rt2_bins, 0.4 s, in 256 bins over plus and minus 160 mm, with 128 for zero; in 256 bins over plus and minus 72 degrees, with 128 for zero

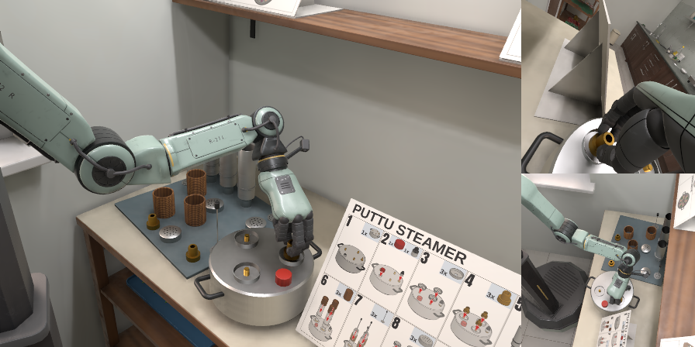R 51 -593 140, -2 -1 -100, -100 0 2, 14, tips 18 40 148, 31 73 149, 8 73 150, -13 52 67. Base. Camera -641 -213 752, 80 -35 -49, -38 -92 3

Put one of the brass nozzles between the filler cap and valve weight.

0 128 129 128 129 127 157 218 127 122 129 129 132 128 128 132 129 128 128 128 128 128 128
